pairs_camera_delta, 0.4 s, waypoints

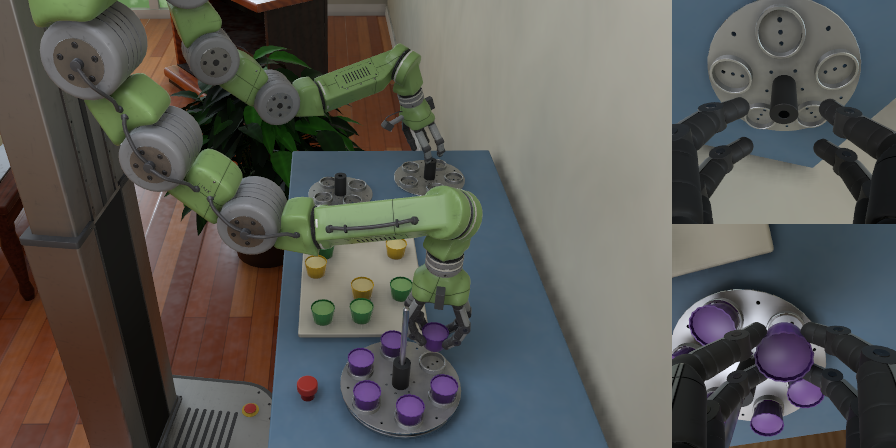R 171 189 1165, 0 81 59, 98 12 -15, 26, tips 19 -20 146, 18 21 146, -18 21 146, -18 -20 146. L 228 -189 1701, 31 69 65, -38 -54 75, 54, tips 19 35 147, 18 -35 147, -18 -34 147, -18 34 147. Base. Camera 919, 0 -82 -58

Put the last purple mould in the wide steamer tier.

R: position x=+1 y=+12 z=+1 rotation rx=-0.5 ry=+0.7 rz=+0.1 grip=-15 thumb thumb_x=-1 thumb_y=+5 thumb_z=-1 index index_x=+0 index_y=-8 index_z=-2 middle middle_x=+0 middle_y=-9 middle_z=-3 ring ring_x=+0 ring_y=+9 ring_z=-3 | L: position x=+0 y=+0 z=+0 grip=-1 thumb thumb_x=+0 thumb_y=+0 thumb_z=+0 index index_x=+0 index_y=+0 index_z=+0 middle middle_x=+0 middle_y=+0 middle_z=+0 ring ring_x=+0 ring_y=+0 ring_z=+0 | base forward=+0 left=+0 turn_left=+0.0
